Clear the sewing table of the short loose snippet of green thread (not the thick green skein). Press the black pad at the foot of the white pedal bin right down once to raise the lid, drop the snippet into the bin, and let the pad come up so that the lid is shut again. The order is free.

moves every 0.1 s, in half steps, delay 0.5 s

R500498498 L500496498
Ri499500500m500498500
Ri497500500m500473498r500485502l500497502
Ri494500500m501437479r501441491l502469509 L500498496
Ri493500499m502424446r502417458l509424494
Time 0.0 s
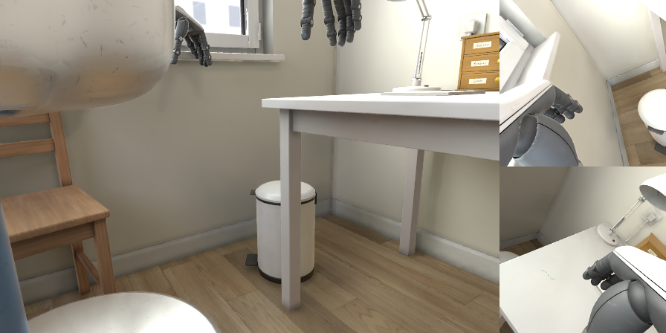C513 R547465471500600501565500576137t521485675i530648677m506649678r482650673l460647646e595421357 L446468567500600500435500424137t521515675i530352677m506351678r482350673l460353646e352484514

R500498496m503448440r503432425l510415454
Rm502480459r502471436l506449436
Rm501496485r501495468l501487452
Rm500499491r501500493l500502483
Rr501500498l501500495
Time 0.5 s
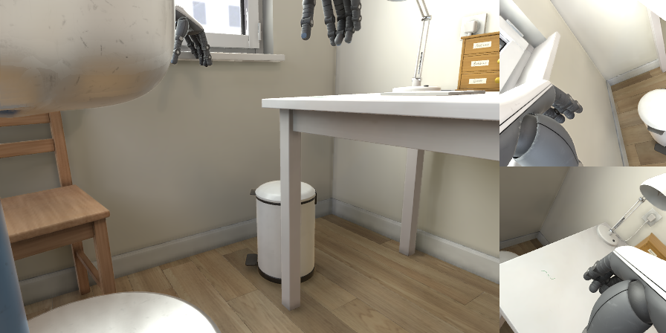C513 R547465471500600500565500576117t521484675i525648677m506597665r483604669l462624654e595421357 L446468567500600500435500424137t521515675i530352677m506351678r482350673l460353646e352484514

Rr500501498l501500497 Li499500500m500502500
Rl501500497 Li497500500m500527498r500515502l500503502
Li494500500m500562479r501559491l502531509
Rl500501498 Li493500499m502576446r502583458l509576494
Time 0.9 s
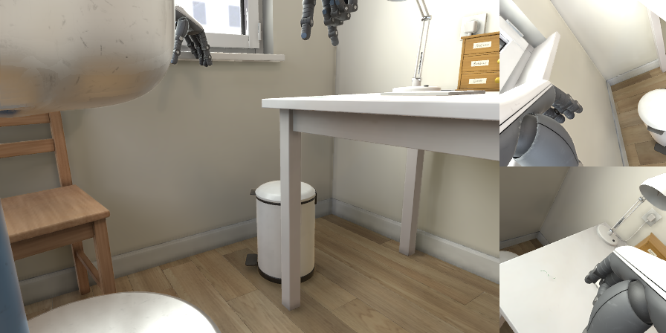C513 R547465471500600500565500576098t521484675i522643678m509562611r485556596l469554590e595421357 L446468567500600500435500424137t521515675i530352677m506351678r482350673l460353646e352484514

Lm503553440r503568425l510585454
Lm502521459r502529437l506551436
Lm501504485l501513453
Lm501501492r501500492l500498483
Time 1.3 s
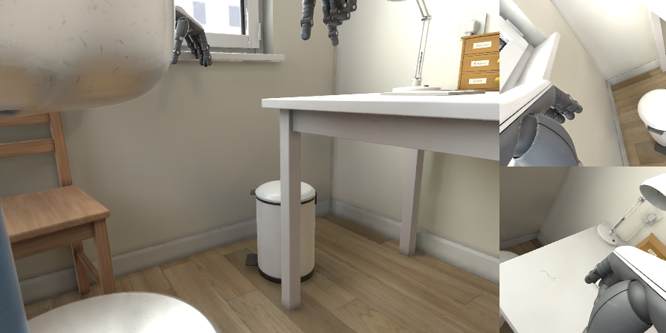C513 R547465471500600500565500576097t521484675i522643678m509562606r486557594l470554586e595421357 L446468567500600500435500424133t521515675i528352677m506371677r482362674l460356648e352484514

Ri500501500 Li500499500m500500494r501500497l501498492
Rt500503501i500498500 L505504494500498502500t500497501i500502500m500500495r500500498e496492504
R500498498t500507501i500494500 L511512491502494504500t500493501i500506500e487480507
R500498500t500510501i500492500 L524532485503488510500t500490501i500509500e497480510
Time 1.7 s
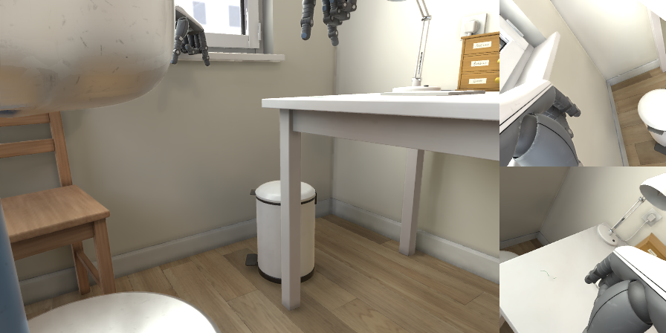C513 R547465471500600500565500576097t521484675i522643678m509562606r486557594l469555585e595421357 L446468567500600500435500424097t521516675i522357678m508438613r485443599l470447598e352484514

R502498502t500510501i500491500 L541552477502482516500t500490501i500509500e512478516
R502498504t500510500i500491500 L552570472501478522500t500490500i500509500e532480520
R504498504502498502500t500510500i500490500 L556578470503474525500t500490500i500510500e546480523
R503498506t500511500i500490500 L554580470503472525500t500489500i500510500e560484523
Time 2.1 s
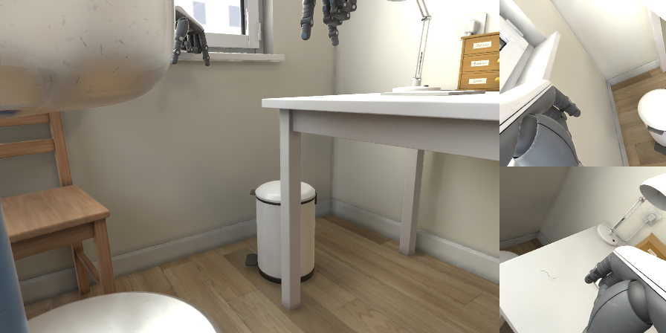C513 R547465471500600500565500576095t522486676i522641678m509562606r486557594l469555585e595422357 L447469566499600500435499424095t522514676i522359678m509438606r486443594l470444585e350482515

R503498506502498502500t499510500i499489500 L550578471503472527500t500490500i500510500e566482526
R503496508t500511500i500489500 L545574475503474527500t500489500i500510500e567476526
R505498511502500504500t500510500i500489494 L539572478503474527500t500490500i500511500e572474524
R505496513502498504500t500509499i500490488 L532562482501474524500t499490500i499511500e566460526
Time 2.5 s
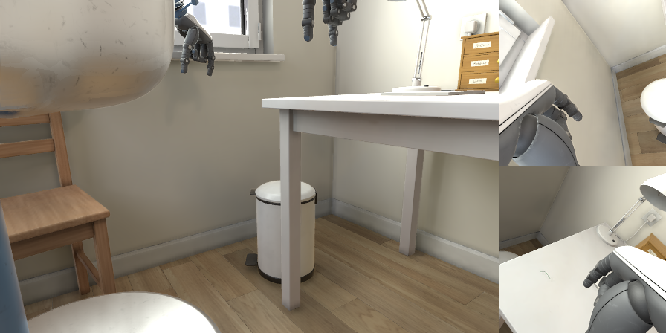C513 R547465472500600500565500576074t522500677i522629678m509562606r486557594l469555585e595422358 L454481562486599500447493416074t522500677i522371678m509438605r486443594l470444585e355477518

R505498511t500509494i501491483 L524554485501476522500t500490500i500511500e553434530
R505496511502498502500t501510486i502492485 L515546490502478520500t500490500i500510500e546412534
R504496515t501508483i502492491 L505546493502478520500t500490500i500510500e549410530
R506498517502498504500t499503491i501491497 L498550498502474520500t500490500i500511500e556420522
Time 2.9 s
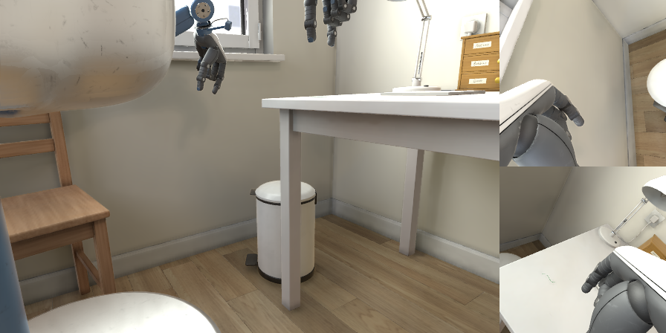C513 R548465474498600501564500577054t521514677i522614678m509562606r486557594l469555585e595422358 L463497557468595498467486407054t522486677i522385678m509438605r486443594l470444585e368473523

R508498521502498504500t500503491i501490499 L495570506503474512500t500490500i500511500e545466509
R510496521504498504500t501506495i500495500 L497592510504478502500t500489500i500511500e527516497
R507496525504496504500t502509496i500495500 L499610510505484491500t500489500i501511500e509550489
R507496525504496504500t502510499 L503612510508488483500t500489500i500506500e494558485
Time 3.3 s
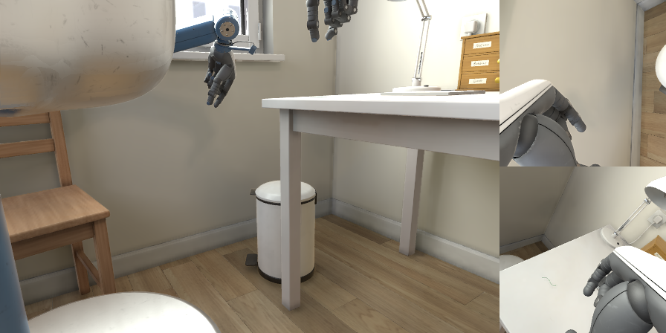C513 R549465477496600501563502577033t523527667i523600658m509562606r486557594l469555585e595423359 L467508554454588492486484402034t521474677i522398678m509438605r486443594l470444585e379457529

R507496525503498506500t501508500i500497500 L507610511509494477500t500489500i501505500e482558484
R507496525501498506500t500503500 L509612509509496473500t500493498i501510498m500500499r500500499l500500499e476556483
R509496525502496504500t500501500 L511610509508498469500t500499500i500502500m500500501r500499500e470552482
R509496523504496504500t500502499 L511610509508498467500t500499500e468550482
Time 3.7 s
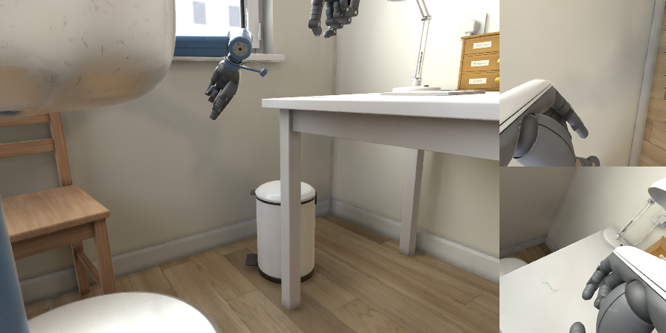C513 R550465482493600502562503579022t523533655i524592657m509562606r486557594l469555585e595424361 L466524556449585485505485401014t521461677i522412679m509438605r486443594l470444585e385456530

R508496519504498504500t500500499i500498499 L511610511510500467500t501493498i501505498m500500499r500500499l501500499e466550480
R508496519504498504500t501503499i501495498m500500498r500500498l501500498 L511610509510500465500t500498500i500499500m500500499r500501500l501500500e467554476
R506496519502498504500t500502500i500499499m500501500r500500501l501500500 L513610510510500463500e467554474
R506496517t500502499i500498499m500500499r500500499l501500500 L511610509510500463500m500500501r500500501e469556472
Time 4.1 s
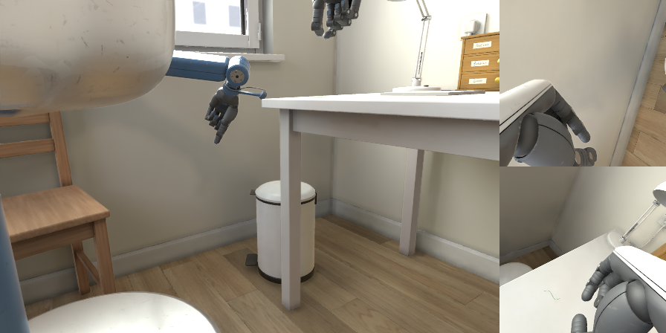C513 R552464488489599502560505580013t524542655i525589657m509562606r486557594l469555585e594424363 L469547558463592487508489401000t522449676i523423678m509438605r486443593l470444585e380466527

R504496515502498502500t500500501i500501501m500500501r500500501l500500501 L511612507510500463500e475558469
R505494513504498502500 L511612509510500463500e482558468
R505496511t500500501 L511612509512500463500e486562464
R505498511502500502500 L513612510512500463500e493568459
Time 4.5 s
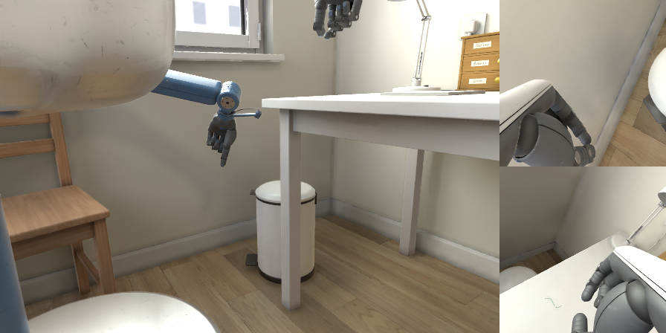C513 R554464492486599503558506581009t524544654i525587656m509561604r486557593l470555584e594425365 L473571561484598491507492401000t522446676i523422677m509438605r486443593l470444584e374476523

R503496508 L513612508510498463500e501574454
R503496506500498502500 L513612510510498463500e510578447
R502496504 L511608507512498465500e519580444
R502498504 L509598505512498467500e527578441
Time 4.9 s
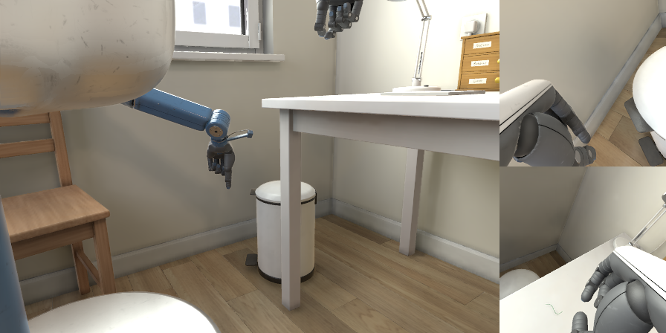C513 R555463496484599504557506582009t524545655i525588657m509561605r486557594l470555585e593426366 L477594565508600496506495400000t521448677i523420678m509438606r486443594l470444584e371487517

R502498502502500500500 L506574501509498475500e524566446
L502548498506498485500
L500520498505498493500
hold
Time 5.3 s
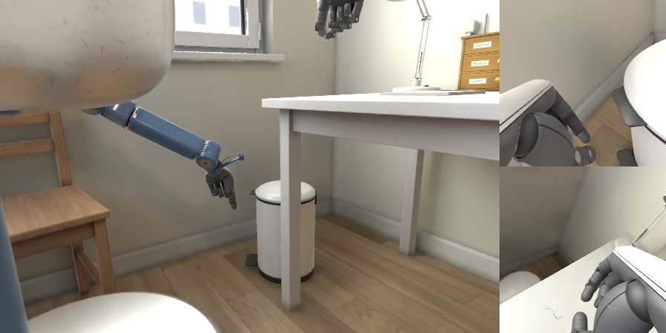C513 R555463498482598503556507583009t524545655i525588657m509561605r486557594l469555585e593426368 L481617568532595501506499400000t521448677i523420678m509438606r486443594l470444584e373501508

hold
hold
hold
hold
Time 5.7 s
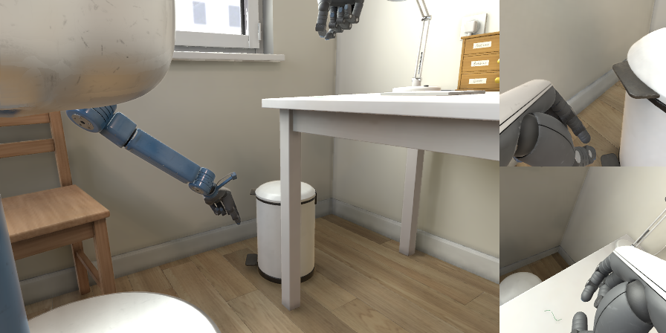C513 R556463499482598504556507583009t524545655i525588657m509561605r486557594l469555585e593426368 L484631569545589505507502400000t521448677i523420678m509438606r486443594l470444584e376510500

R498496496
L502494498
R500496496
R500496496
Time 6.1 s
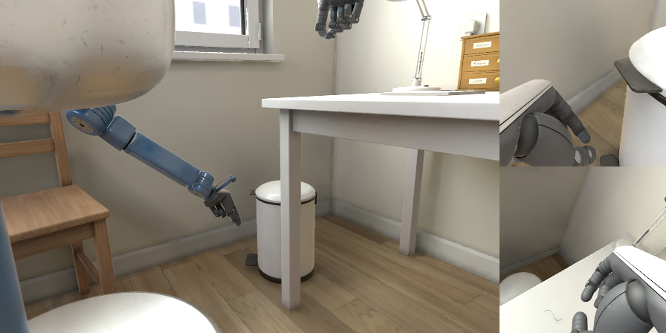C513 R556463499482598504556507583009t524545655i525588657m509561605r486557594l469555585e593426368 L484631569546589506508503400000t521448677i523420678m509438606r486443594l470444584e376510500

hold
hold
R500500498 L500500498
R500510498e500516504 L500510498e506514499
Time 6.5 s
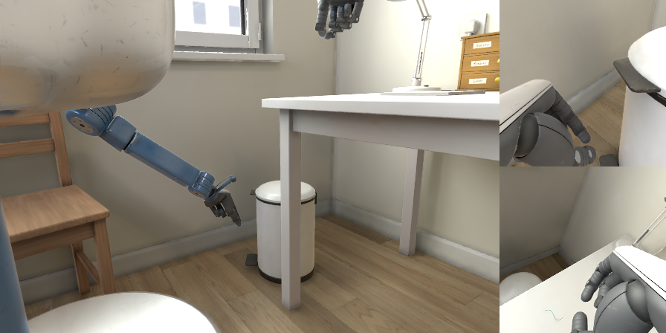C513 R556463498482598504556507583009t524545655i525588657m509561605r486557594l469555585e593426368 L484631569546589506508503400000t521448677i523420678m509438606r486443594l470444584e376510500

R500526498e500532504 L500524498e506528499
R500540498e500546504 L498538500e506542499
R500550498e500550502 L500548500e511550495
R498552498e500554502 L500552500e513554493
R498550498e500552502 L500550498e511552495
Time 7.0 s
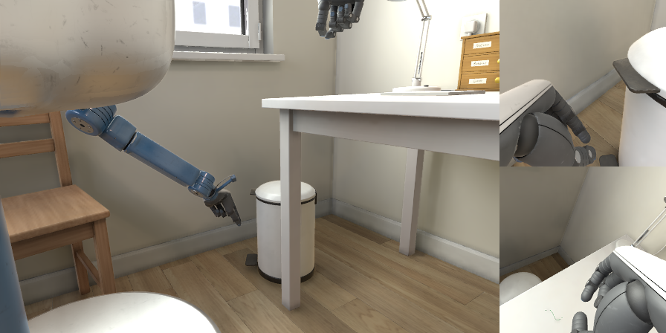C513 R556464498482598504556507583009t524545655i525588657m509561605r486557594l469555585e593427368 L484632569546589506508503400000t521448677i523420678m509438606r486443594l470444584e376511500

R498542498e500550504 L498542500e506548499
R500544496e500550502 L498542500e506548499
R500542498e500548504 L498540500e504546498
R500542498e500548504 L500540498e506546499
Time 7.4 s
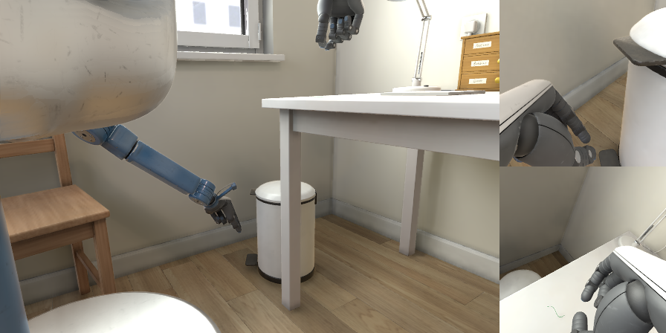C513 R556474498482598504556507583009t524545655i525588657m509561605r486557594l469555585e593436367 L484642569546589506508502400000t521448677i523420678m509438606r486443594l470444584e377520499

R498540498e500546504 L500538500e506546499
R498542498e500548502 L500540500e506546499
R500540498e500546504 L500540500e504546500
R500530498e498544504 L500532498e498542504
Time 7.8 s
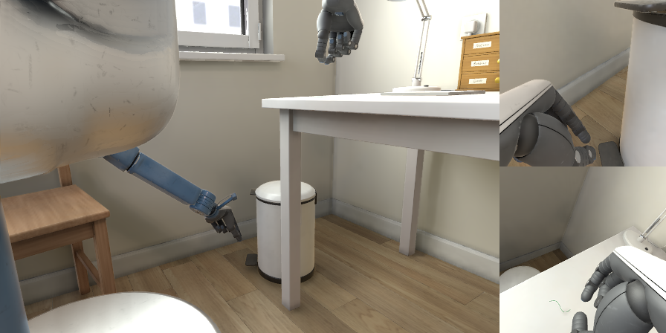C513 R556483498482598504556507583009t524545655i525588657m509561605r486557594l469555585e593446367 L484651569546589506508503400000t521448677i523420678m509438606r486443594l470444584e377530499

R500516498 L500516500e498526504
hold
hold
L500498498
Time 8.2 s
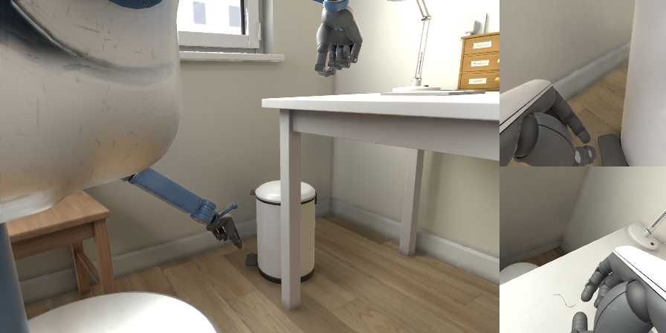C513 R556492498482598504556507583009t524545655i525588657m509561605r486557594l469555585e593455368 L484660569546589506508503400000t521448677i523420678m509438606r486443594l470444584e377539499

hold
hold
R494506499
R486514500
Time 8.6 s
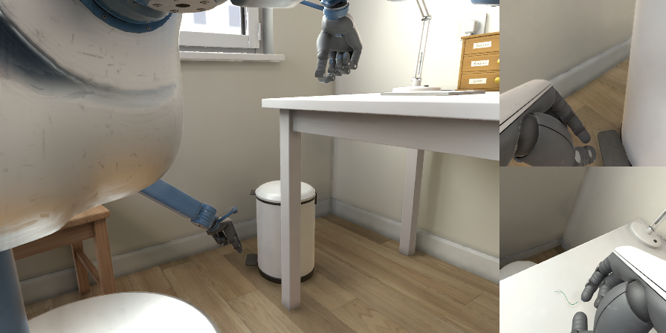C513 R556494498482598504556507583009t524545655i525588657m509561605r486557594l469555585e593458368 L484662569546589506508503400000t521448677i523420678m509438606r486443594l470444584e376542500

R476524501
R471528503
R475528503
R485524504
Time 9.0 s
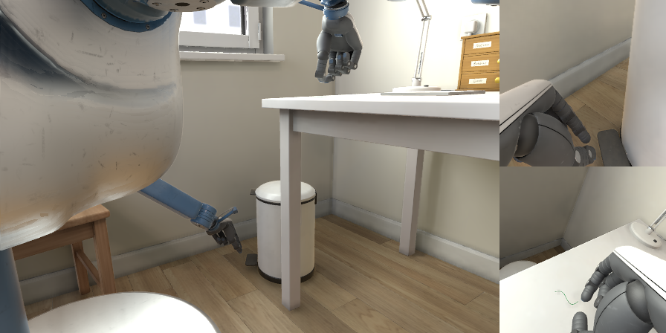C513 R555495498482598504556507583009t524545655i525588657m509561605r486557594l469555585e593458368 L484663569546589506508503400000t521448677i523420678m509438606r486443594l470444584e376542500

R498520502
R504518502
R506516503
R504512502
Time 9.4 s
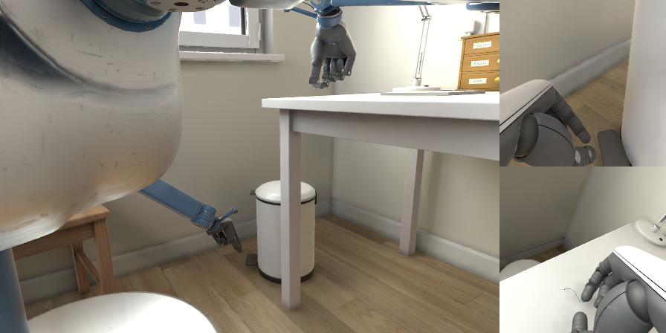C513 R550500499482598504556507583009t524545655i525588657m509561605r486557594l469555585e592460370 L484663569546589506508503400000t521448677i523420678m509438606r486443594l470444584e376542500

R502506500
Ri499501500
hold
Ri499502501
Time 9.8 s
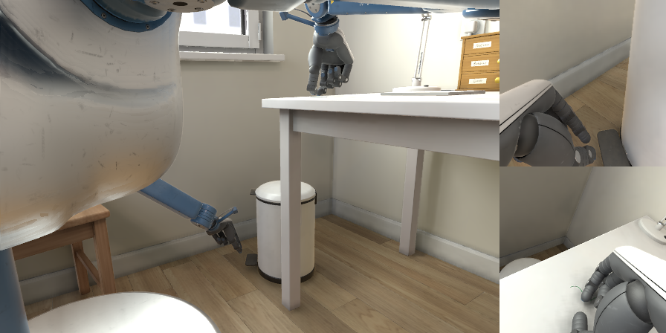C513 R550505500482598504556507583009t524545655i525588657m509561605r486557594l469555585e592462371 L484663569546589506508503400000t521448677i523420678m509438606r486443594l470444584e376542500

R500502498500498502500
R494502497500496502500i499503502
R484504496500494500500
R466504494500490500500i499503502
R450504494498486500500
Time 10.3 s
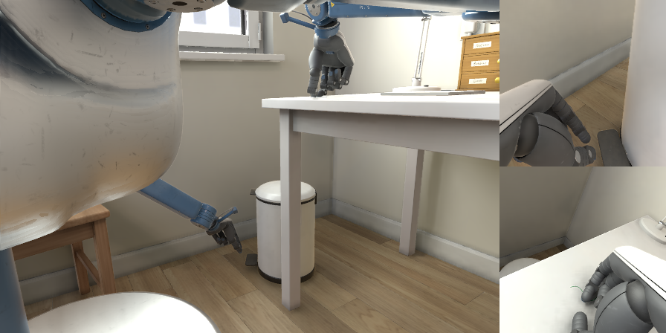C513 R551505501482598504556506583008t524545655i525587655m509561605r486557594l469555585e592463371 L484663569546589506508503400000t521448677i523420678m509438606r486443594l470444584e376542500

R440506495498484502500
R436506497498482502500
R434506496500480502500
R434506496500482500500
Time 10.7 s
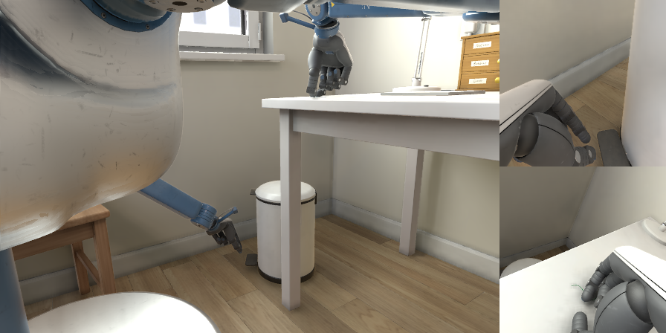C513 R548505500482598504552506585009t524545655i525588656m509562605r486557594l469555585e592463371 L484663569546589506508503400000t521448677i523420678m509438606r486443594l470444584e376542500

R434506496498482500500
R434506496498482502500i499502502
R436506499498484502500
R444506498498486502500
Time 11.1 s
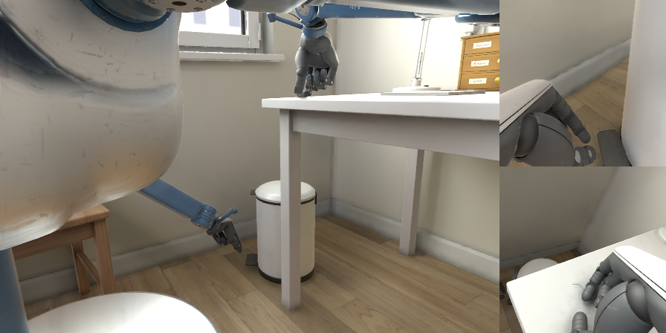C513 R536505500482598502542506591009t524545655i525589656m509562605r486557594l469555585e591464374 L484663569546589506508503400000t521448677i523420678m509438606r486443594l470444584e376542500

R456506499498490502500
R470506497498494502500i499501503
R484506496498496502500
hold
